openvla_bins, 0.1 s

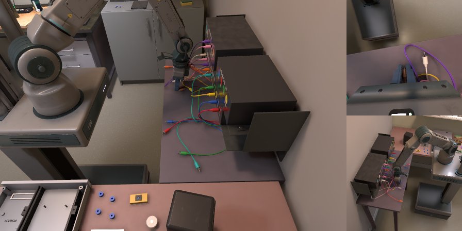R 17 -137 1007, -9 70 71, 9 -70 71, 11. Base. Camera 1427, -4 -71 -70

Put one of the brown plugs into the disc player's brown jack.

124 128 127 128 128 128 0 128 128 128
